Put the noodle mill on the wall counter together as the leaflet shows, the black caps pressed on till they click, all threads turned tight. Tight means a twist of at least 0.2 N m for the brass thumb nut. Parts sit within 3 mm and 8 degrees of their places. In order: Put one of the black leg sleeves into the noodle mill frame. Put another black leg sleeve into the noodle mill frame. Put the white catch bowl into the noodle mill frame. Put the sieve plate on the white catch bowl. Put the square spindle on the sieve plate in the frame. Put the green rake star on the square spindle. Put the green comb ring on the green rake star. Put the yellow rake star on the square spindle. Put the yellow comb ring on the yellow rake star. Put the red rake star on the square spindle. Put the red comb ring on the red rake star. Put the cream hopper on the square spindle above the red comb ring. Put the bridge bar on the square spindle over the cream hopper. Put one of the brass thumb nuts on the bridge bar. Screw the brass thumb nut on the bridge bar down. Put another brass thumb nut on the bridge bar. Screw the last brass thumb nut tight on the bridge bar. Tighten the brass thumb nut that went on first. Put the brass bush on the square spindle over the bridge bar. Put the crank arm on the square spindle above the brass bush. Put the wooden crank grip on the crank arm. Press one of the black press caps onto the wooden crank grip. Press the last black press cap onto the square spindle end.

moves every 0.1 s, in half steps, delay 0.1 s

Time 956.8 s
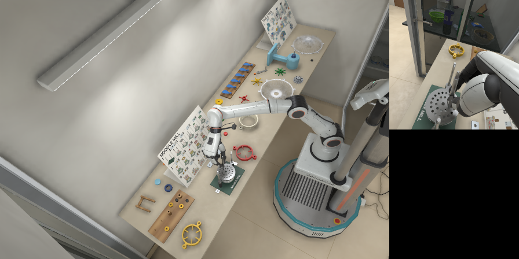C552 R486837445529592475437499422000t517553675i523580678m510564589r486561580l469559573e587777486

hold
hold
R506498500499504499500
R508500497497510497500
R514502494497516497500
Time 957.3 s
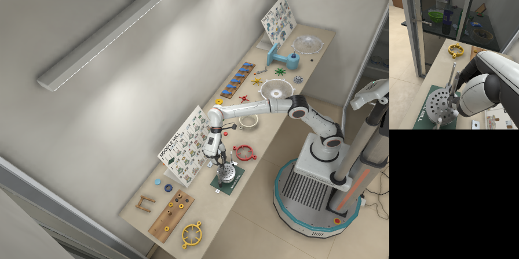C552 R486837444529592474435499424000t517553675i523580678m510564589r486561580l469559573e588776487

R515502493497520497500
R514502494497518497500
R511506497497512497500
R507510498497506500500t503510498
R503512500
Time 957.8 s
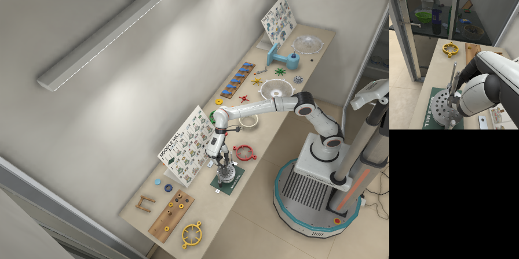C552 R489839442528590467425499434000t517553675i523580678m510564589r486561580l469559573e595771486

hold
hold
hold
R504502501
R504498501
R504494501
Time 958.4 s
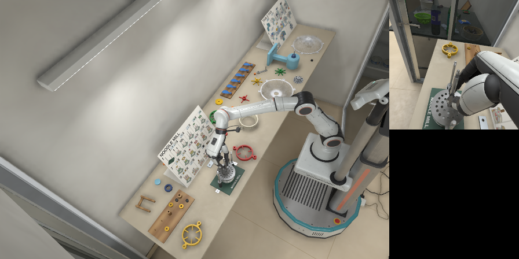C552 R489839442527590467425498434000t518553676i523580678m510564589r486561580l469559573e595771486

R503492500
R503492500
hold
hold
hold
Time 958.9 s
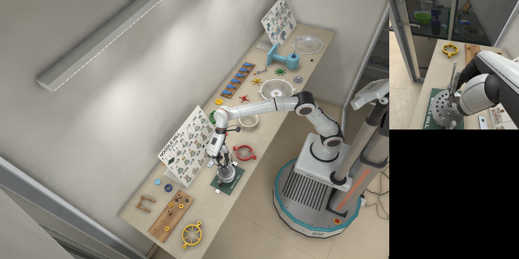C552 R489839442528590467425499434000t517553676i523580678m510564589r486561580l469559573e595771486

R501500501500498500500
R501504501
R501508501501498499500
R501508501
R501504501
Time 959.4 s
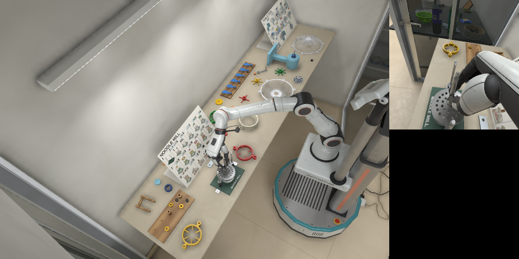C552 R489840443529590468426500433000t517553676i523580678m510564589r486561580l469559573e594771486

hold
hold
hold
R503506500
R503514500
R503514500
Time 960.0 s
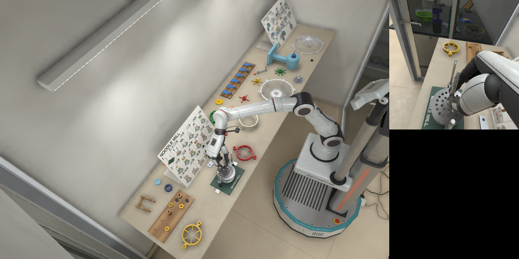C552 R489841443529590468426500433000t517553676i523580678m510564589r486561580l469559573e594772486

R504510501
R504504501
Rt501508498i501492497
Rt500503499i500497499
Rt500499500i500501500
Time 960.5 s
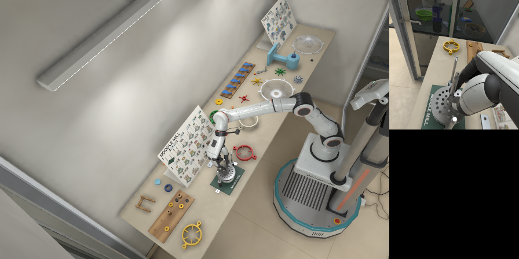C552 R489844443529590468426500433000t517553676i523580678m510564589r486561580l469559573e593772486

Rt500499500i500501500
Rt501498500i500502500
Rt501498500i500503500
Rt501494500i499506500m500499502r500499502l500499502
Rt502493500i499507500m500500503r500496504l501498505
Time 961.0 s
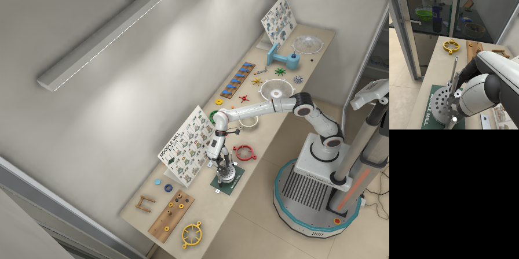C552 R489844443529590468426500433001t518550676i523582678m510564589r486561580l469559573e593772486

Rt503494500m499498510r500498508l500498504
Rm499499506r500499506l501498508
Rm499499510r500500504
Rm500500507r500500503l501499506
Rm500500507r500500503
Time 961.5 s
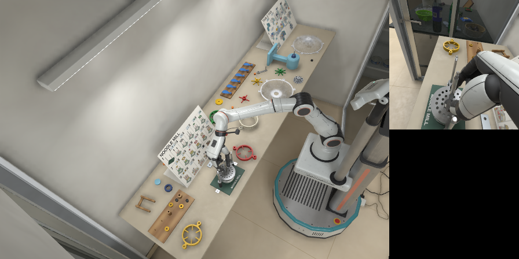C552 R489844443529590468426500433011t521543676i522590678m509562598r486558588l469556581e593772486

Rr500500503
Rr500500503
R501496501m500500501r500500503
R496484507
R490468516t500497500i499503500
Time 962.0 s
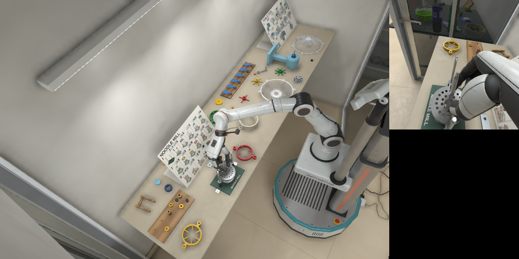C552 R488844443529590468426500433011t521543676i522590678m509562605r486558593l470555584e593772486

R486442520500502500500t500491500i499509500
R486418520500504500500t501491500
R493400513500508500500
R502392507499510499500
R506386506500512500500
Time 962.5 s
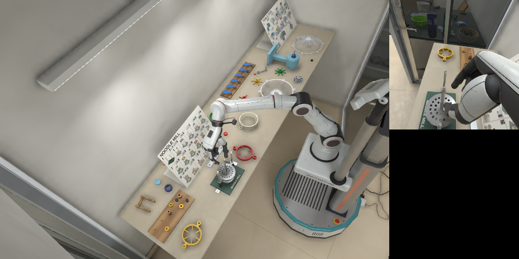C552 R485824447527590467423500436025t521534676i521598678m509562606r486558594l470555584e593773488

R510390512500514500500
R522398529497522500500
R534414549497528500500
R547438564497534500500
R550466572497536500500
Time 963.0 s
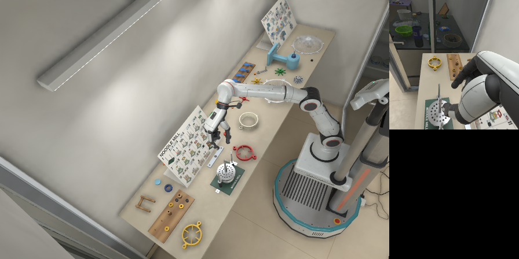C552 R490797455520590460412499453025t522534676i521599678m509562606r486558594l470555584e602767489

R553486578499536499500
R554496579500536500500
R554500579500536500500
R556498581500536500500
R556498578500536500500
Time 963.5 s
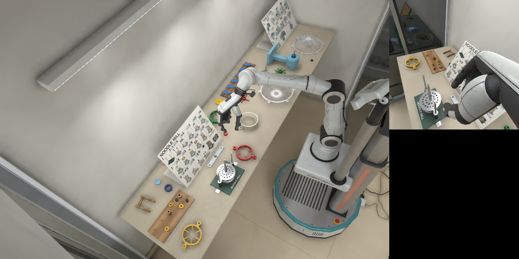C552 R502795476504588453401498487025t522534676i521599678m509562606r486558594l470555584e628757489

R558500581500536497500
R556500581500536497500
R554500579501536499500
R554500577501536499500
R554500579500536497500
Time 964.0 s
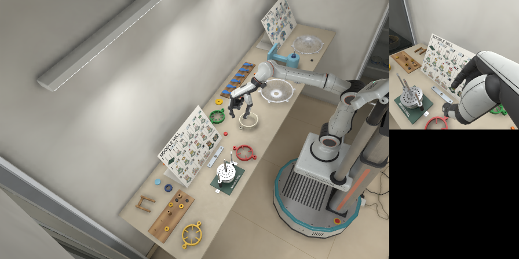C552 R516795498487587453403498523025t522534676i521599678m509562606r486558594l470555584e648756483

R553500578500536497500
R554500579501538499500
R553500578501536499500
R554500579501536499500
R553502578501536499500
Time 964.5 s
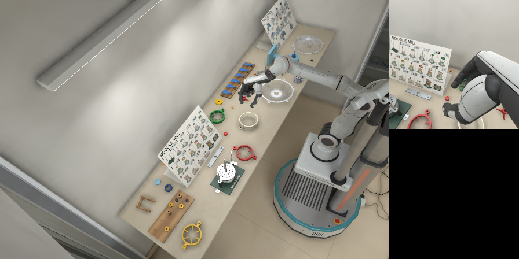C552 R529795519471586458417499556025t522534676i521599678m509562606r486558594l470555584e660758474

R553500575500536500500
R551500577500538500500
R553500578501538499500
R553500578501538499500
R551500577501538499500
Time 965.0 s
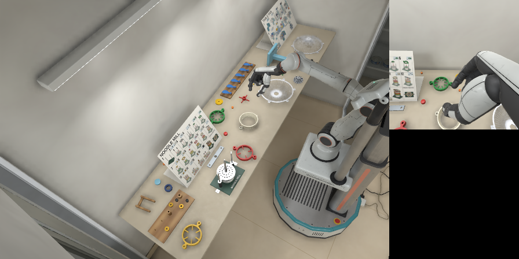C552 R542795541457585470441499581025t522534676i521599678m509562606r486558594l470555584e664760465

R550500575501536499500
R551500577503538500500
R550502578501538501500
R550500575500538500500
R548500577501538499500
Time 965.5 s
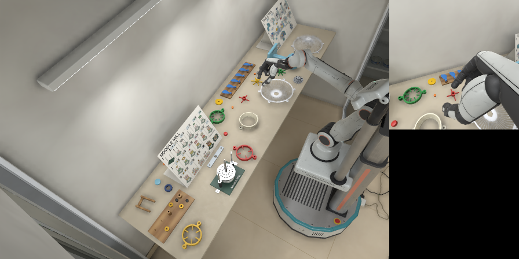C552 R555795563447584486473500596025t522534676i521599678m509562606r486558594l470555584e663761460

R548500577501538499500
R548502577500538500500
R548502577500538500500
R547504575503538500500
R547510578503538500500
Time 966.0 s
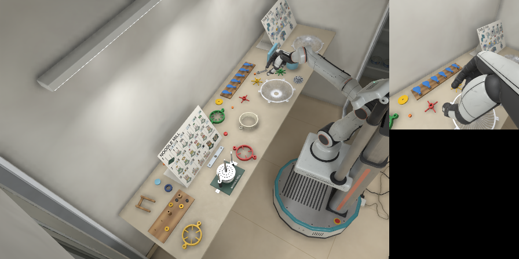C552 R569796584444583504509501600025t522534676i521599678m509562606r486558594l470555584e659760461

R546520574501538499500
R546532574501538499500
R544546573503540500500
R543560571503540500500
R540570568503538500500
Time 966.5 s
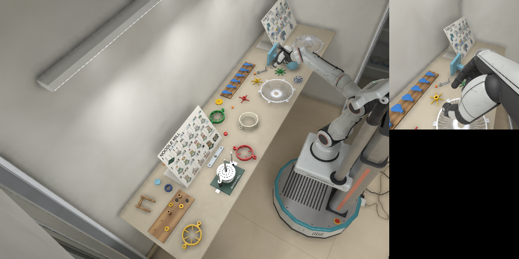C552 R581804605448582524543501590025t522534676i521599678m509562606r486558594l470555584e654758467

R535574561503534500500
R521548539501522499500
hold
R500500500
hold
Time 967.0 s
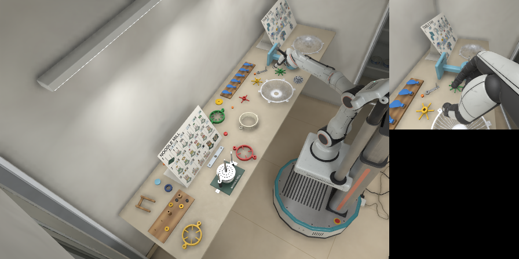C552 R587816616454582534560500580025t522534676i521599678m509562606r486558594l470555584e649756475

hold
hold
R499500499
R499502499
hold
hold
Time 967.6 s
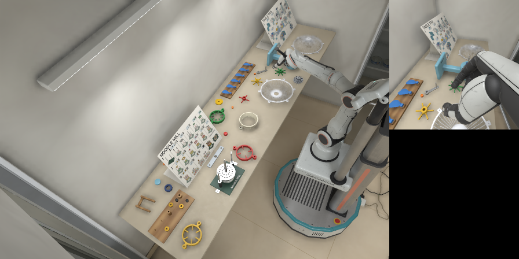C552 R587816616454582534560500580025t522534676i521599678m509562606r486558594l470555584e649756475

R500498500
hold
R507518513501508501500
R523552536501522501500
R534578554501530501500
R537586563501534501500
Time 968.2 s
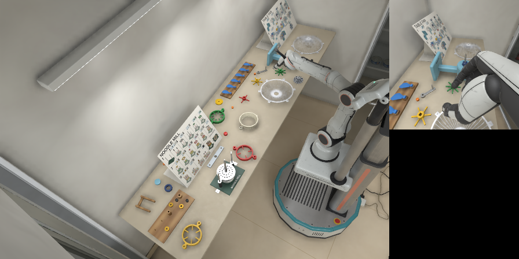C552 R590823622457582539568500574025t522534676i521599678m509562606r486558594l470555584e647756479

R538584561503536500500
R537584560503536500500
R534582560504534501500
R537584560503534500500
R535580559503534500500
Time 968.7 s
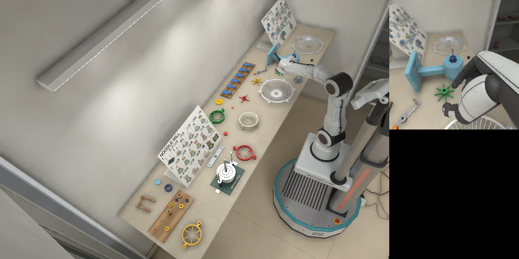C552 R601846639471581551587500549025t522534676i521599678m509562606r486558594l470555584e637757499

R532572553503532500500
R526558542503526500500
R519542529503518500500
R510520515503510500500
R504508504
